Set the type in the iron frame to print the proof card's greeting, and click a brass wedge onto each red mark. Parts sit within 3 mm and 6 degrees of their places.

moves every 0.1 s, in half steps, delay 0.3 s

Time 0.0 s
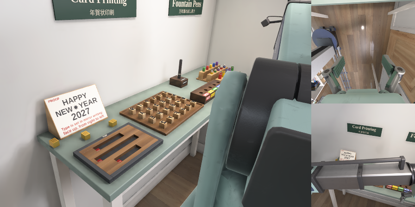C526 R623543452500600500562500578096e612491430

hold
B499500503
B497500511
B494500523
B490500534
B487500544
B485501554
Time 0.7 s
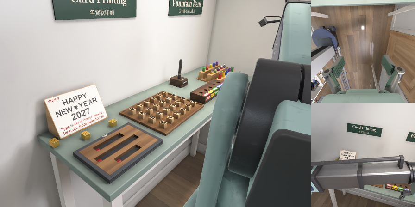C526 R620543453500600500560500580096e610491430

B482502562
B480503568
B479504572
B478505575
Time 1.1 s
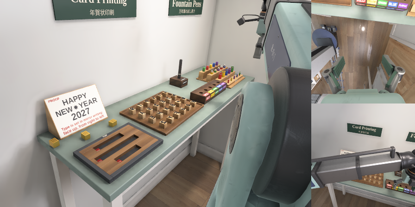C526 R599543458500600500548500588096e595491434

B478507577
B479509577
B480509575
B481509571
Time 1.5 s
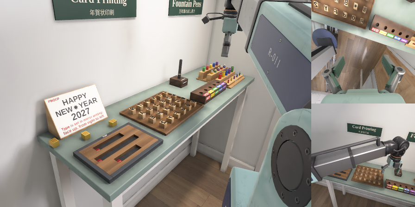C526 R570543458500600500530500595096e567491434

B484510565
B486510558
B488508550
B491507541
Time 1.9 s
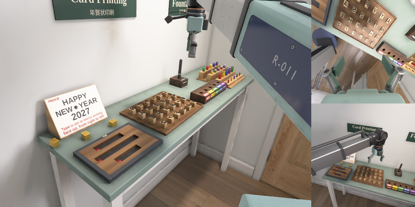C526 R535543450500600500508500600096e537491425

B494506531
B496504520
hold
hold
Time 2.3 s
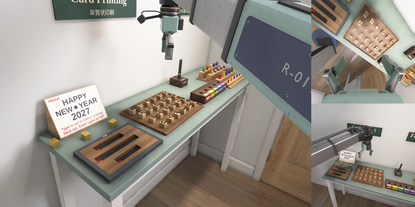C526 R510543437500600500491500600096e518491415

hold
hold
hold
hold
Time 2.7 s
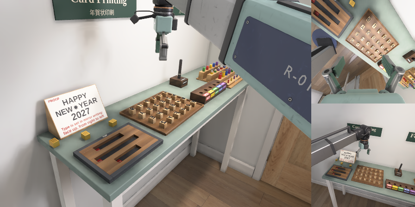C526 R506543435500600500488500599096e514491412

R500512500500492500460
R499528498500482500460
R499558494500464500460
R498586492500446500500
R499612489500430500460
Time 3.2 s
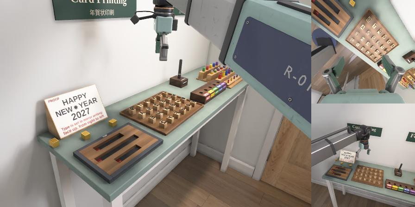C526 R506544435500600500486500599096e514491412

R497628488500422500476
R497630488500420500500
R497620488500426500500
R500592491500440500500
